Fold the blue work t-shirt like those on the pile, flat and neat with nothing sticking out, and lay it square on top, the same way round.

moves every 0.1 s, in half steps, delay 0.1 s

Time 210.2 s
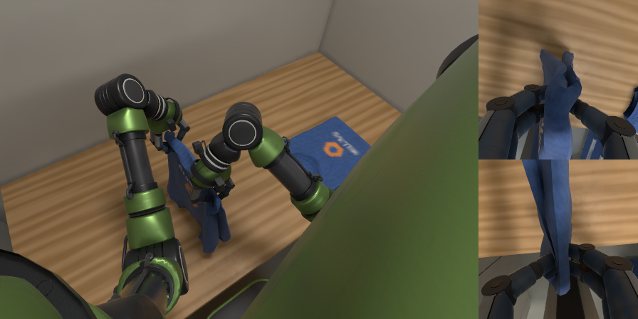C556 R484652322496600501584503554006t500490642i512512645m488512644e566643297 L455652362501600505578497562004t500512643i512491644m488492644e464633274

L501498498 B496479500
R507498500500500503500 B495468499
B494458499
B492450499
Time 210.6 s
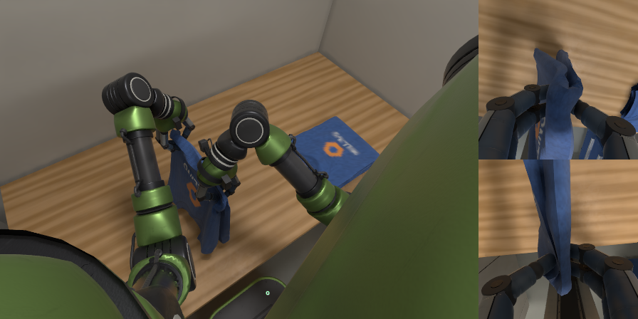C556 R489652324496600501584502554006t500490642i512512645m488512644e573643301 L460652364501600505578496562004t500512643i512491644m488492644e470633277

B490443499
B489438498
B489435498
B489434498
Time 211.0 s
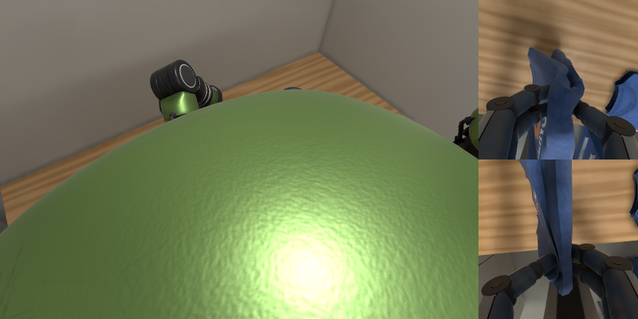C556 R512652335495600501584504553006t500490642i512512645m488512644e594643310 L483652375501600505579496562004t500512643i512491644m488492644e491633287

B490435499
B490437499
B490441499
B491447498
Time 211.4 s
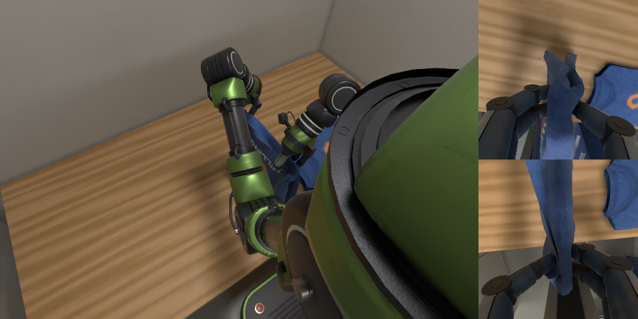C556 R537651347495600501585504553006t500490642i512512645m488512644e618643321 L508652387501600505579497561004t500512643i512491644m488492644e515633299

B492455499
B494464499
B496474500
B498484499
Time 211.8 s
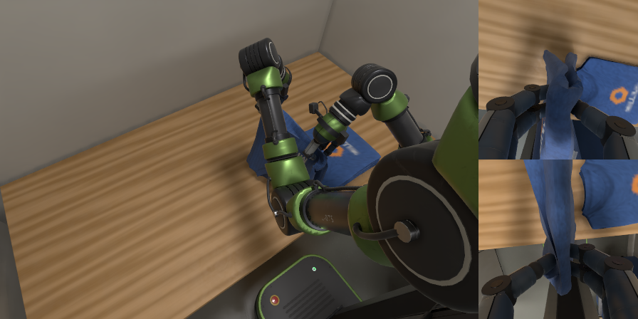C556 R555651355495600501585504553006t500490642i512512645m488512644e636643329 L526651396500600504579497561004t500512643i512491644m488492644e533633307

hold
hold
L498498496
hold
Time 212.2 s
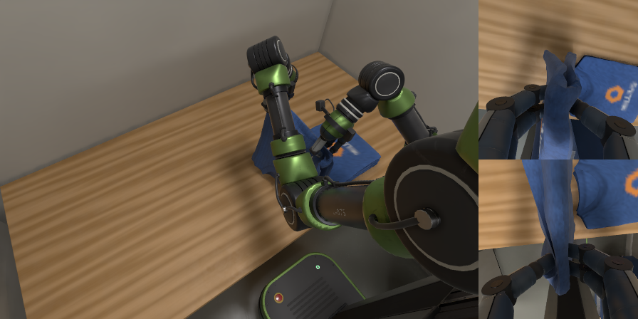C556 R558652357495600501585504553006t500490642i512512645m488512644e640643331 L529652397501600505579497561004t500512643i512491644m488492644e537633309

hold
hold
hold
hold
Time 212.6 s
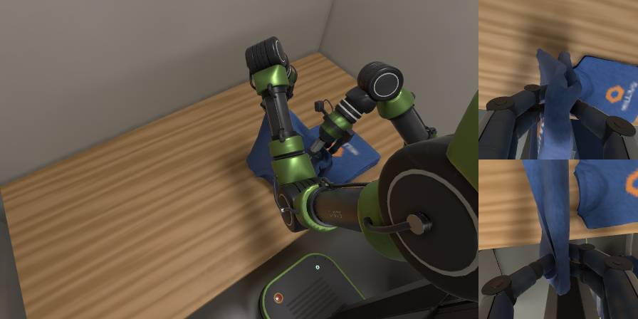C556 R558651357495600501585503553006t500490642i512512645m488512644e640643331 L529652397501600505579496561004t500512643i512491644m488492644e537633309

hold
hold
hold
hold
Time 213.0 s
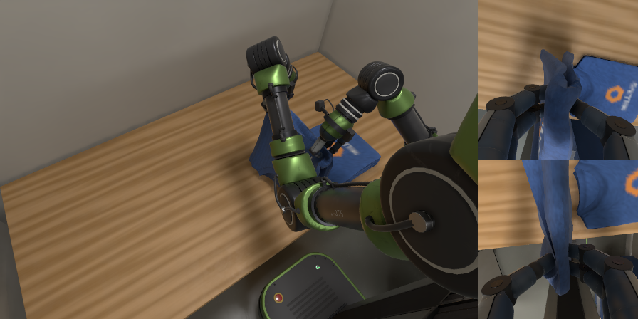C556 R558652357495600501585504553006t500490642i512512645m488512644e640643331 L529652397501600505579497561004t500512643i512491644m488492644e537633309

hold
hold
hold
hold
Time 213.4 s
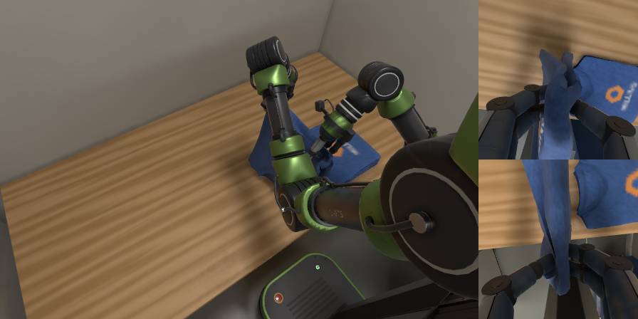C556 R558651357495600501585504553006t500490642i512512645m488512644e640643331 L529652397501600505579497561004t500512643i512491644m488492644e537633309

hold
hold
hold
hold
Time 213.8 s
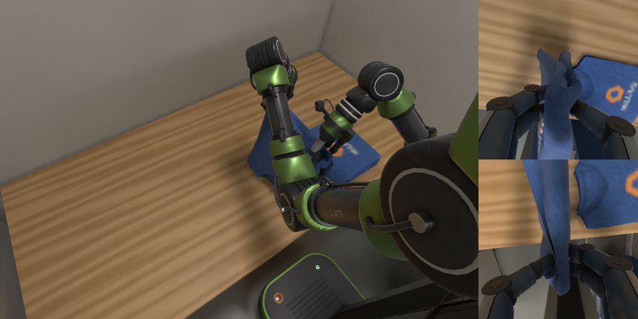C556 R558652357495600501585504553006t500490642i512512645m488512644e640643331 L529652397501600505579496561004t500512643i512491644m488492644e537633309

hold
hold
hold
hold
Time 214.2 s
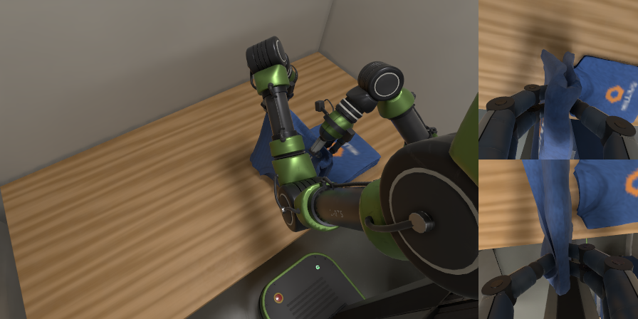C556 R558652357495600501585504553006t500490642i512512645m488512644e640643331 L529652397501600505579497561004t500512643i512491644m488492644e537633309

hold
hold
hold
hold
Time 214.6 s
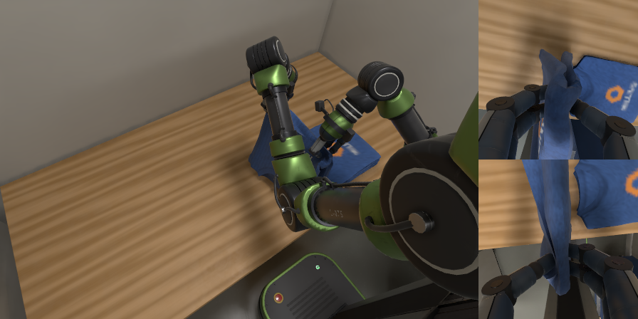C556 R558652357495600501585504553006t500490642i512512645m488512644e640643331 L529652397501600505579497561004t500512643i512491644m488492644e537633309

hold
hold
hold
hold
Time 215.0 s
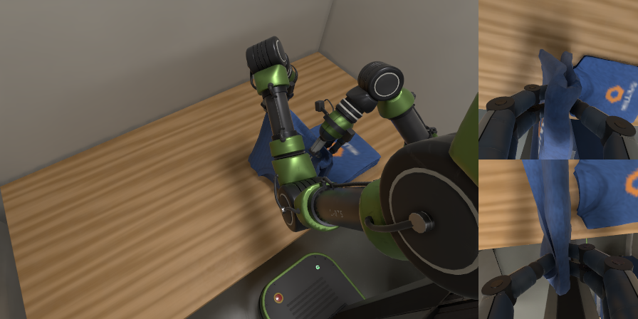C556 R558652357495600501585504553006t500490642i512512645m488512644e640643331 L529652397501600505579497561004t500512643i512491644m488492644e537633309

hold
hold
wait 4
R506504499 L506504499
R509508501 L509508501
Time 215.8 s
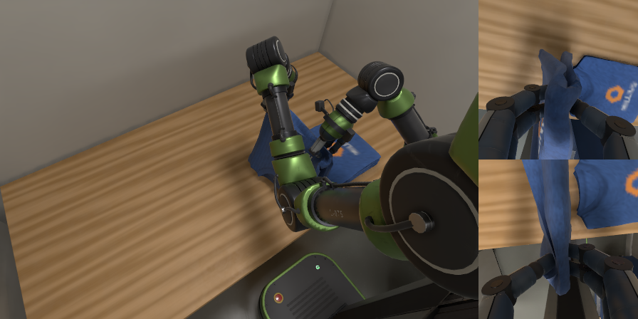C556 R558652357495600501585504553006t500490642i512512645m488512644e640643331 L529652397501600505579497561004t500512643i512491644m488492644e537633309

R512512501 L513512502499500502500
R513514502 L514512505
R515514503 L515514506499502502500
R516516505 L515514506
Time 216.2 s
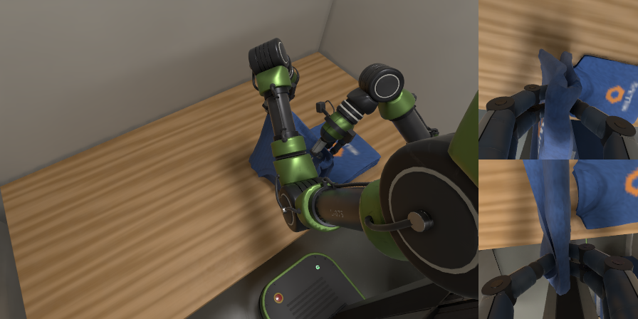C556 R559653357495600501585504553006t500490642i512512645m488512644e642643330 L531653398500600504579497561004t500512643i512491644m488492644e538634309

R516516505 L518514506
R515516506500502500500 L518514506500502503500
R517514507 L520514507
R520514507 L519514509
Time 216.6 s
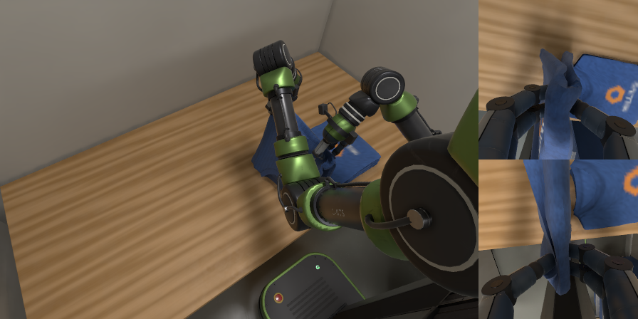C556 R562656359495600501585504553006t500490642i512512645m488512644e645643328 L534656399500600504580498560004t500512643i512491644m488492644e539634309

R521514508 L520514510499500502500i500518492
R520514510 L522512511
R522512511 L523510512499500502500
R523510512 L525510513t500476487
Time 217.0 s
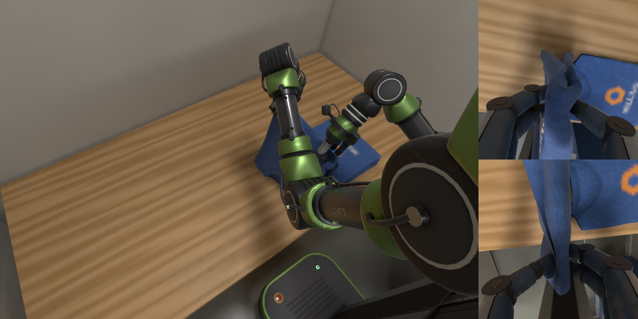C556 R565659360495600501585504552006t500490642i512512645m488512644e647642326 L537659401498600503580500560004t500512643i512491644m488492644e540633310

R525508513 L527510514499502502500
R525508513 L528508516
R527508514499500502500 L527506517
R530506517 L530506517
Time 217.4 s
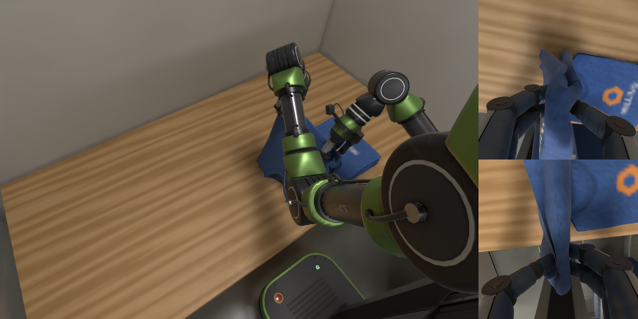C556 R569661363495600501585504552006t500490642i512512645m488512644e649642324 L541661404497600502580501559004t500512643i512491644m488492644e542633311

R531506518 L531504518499500502500
R531506518 L533506519
R533506519 L533504519499502502500
R533506519499500502500 L532504521499502502500
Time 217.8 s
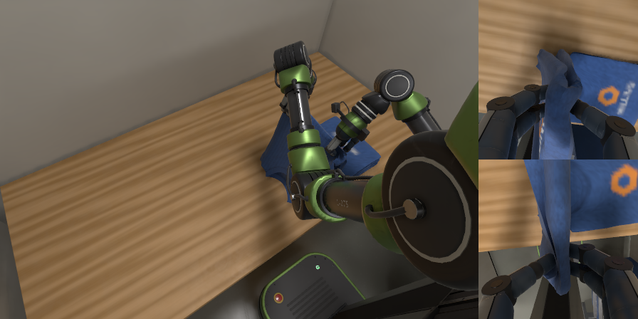C556 R574662366494600500585505552006t500490642i512512645m488512644e650642322 L546662407497600501581502559004t500512643i512491644m488492644e543631314

R533504519 L532504521
R533506519499500502500 L533506519499500502500
R531506518 L533506519
R531508518 L533506519499500502500
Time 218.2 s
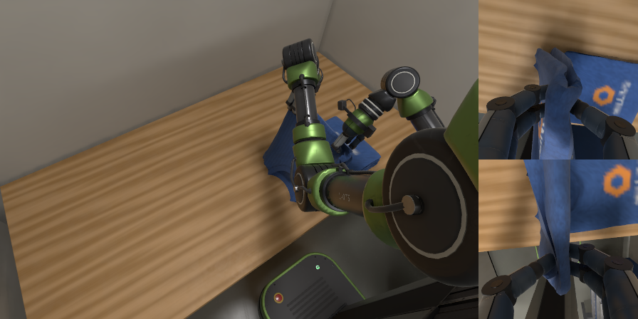C556 R579663370493600499585506552006t500490642i512512645m488512644e650642319 L551663411496600500581503559004t500512643i512491644m488492644e545630317

R530508517499500502500 L531506518
R528508516 L528508516497502500500
R527510514 L527510517497502500500
R527512514499500502500 L525512516
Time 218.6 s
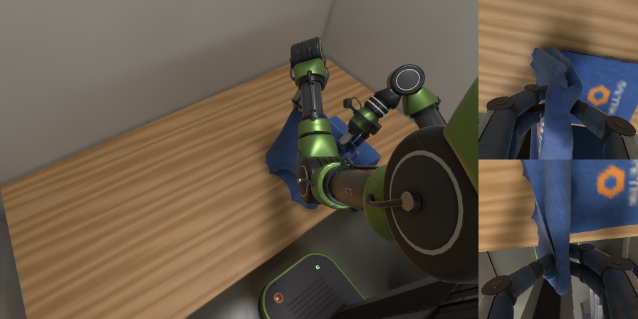C556 R584665373492600499585507552006t500490642i512512645m488512644e650641317 L557665415495600499581505558004t500512643i512491644m488492644e547628320

R527514514 L525512516498500503500
R525514513498500503500 L525512513
R525514513 L525514513498500503500
R522516514 L523516512498500503500m500518491
